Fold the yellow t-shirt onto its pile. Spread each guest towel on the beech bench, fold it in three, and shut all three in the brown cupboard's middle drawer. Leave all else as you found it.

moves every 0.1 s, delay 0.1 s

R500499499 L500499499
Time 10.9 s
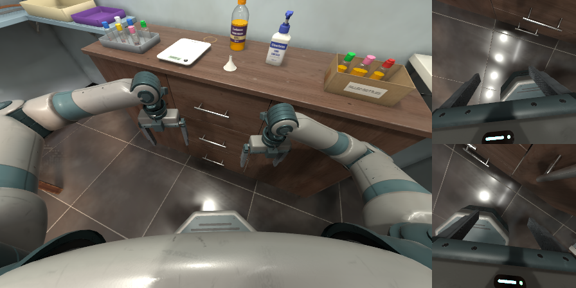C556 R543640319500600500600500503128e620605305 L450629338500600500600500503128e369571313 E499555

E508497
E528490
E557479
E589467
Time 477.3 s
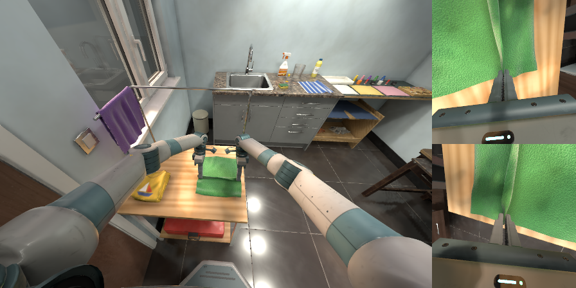C546 R533703369497594465506535593006e567612318 L474702374498594466493466406003e433604331 E504545

hold
hold
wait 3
R500498497
hold
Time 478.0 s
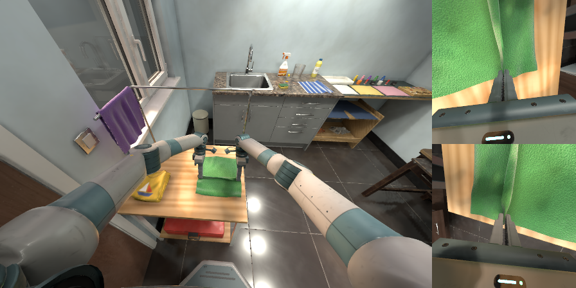C546 R533703370497594465507535594006e567612318 L474702374497594466493466406003e433604331 E504545

hold
hold
hold
R501497500501500500509 L500498500501500500512
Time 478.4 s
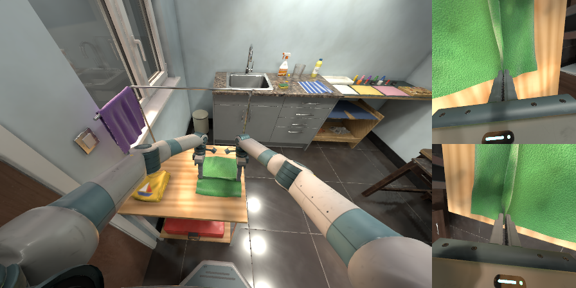C546 R533703369497594465507535594006e567612318 L474702374497594466493466406003e433604331 E504545

R501496502502500500517 L501497502502500500520
R501496505504501500500 L501496505504500499500
R501496509506501499503 L502495508506500499503
R502497512508501499500 L501496512508500499500
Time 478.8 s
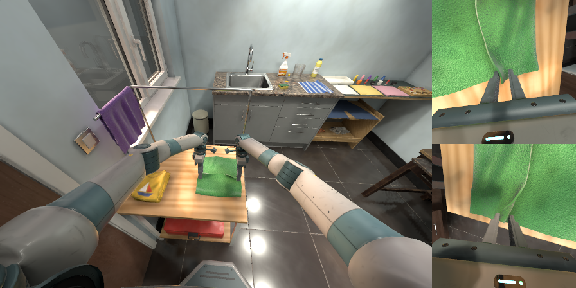C546 R533702371497595469507532595026e569612317 L474702375498595469493469405026e431604331 E504545

R502497515510500499500 L501497516509500499500
R502497517511500499500 L501498518510500499500
R501497518511500499500 L502497518511500499500
R501496514511500499500 L501495514511500499500
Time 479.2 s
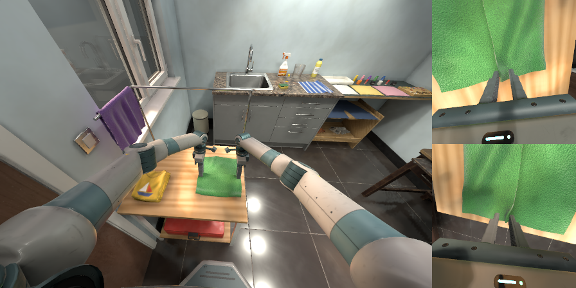C546 R534701376499598479508521597026e572612317 L475702381499598479493479403026e428603331 E504545

R501494510510500500497 L500493510511500499500e484495501
R501490504509500500500 L500489504509500499500e482492501
R500486500508500500500 L500486500508500499497
R500485496507500500500e521499496 L500485497507500500500
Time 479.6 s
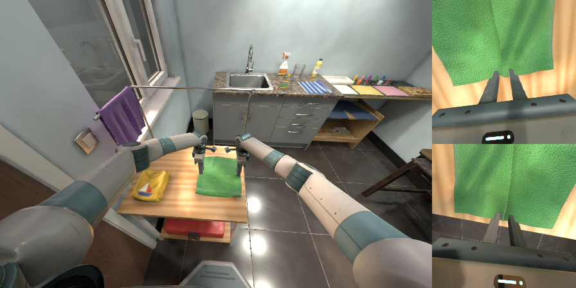C546 R534699379499599489508511599023e578614315 L475699384500599489493489401023e422601331 E504545

R499485494506500500500 L500486494506500500500
R500486493506500500500 L500487493506500500500
R500487491505500500495 L500487491505500499495
R499489489505500500500 L499488489505500499500
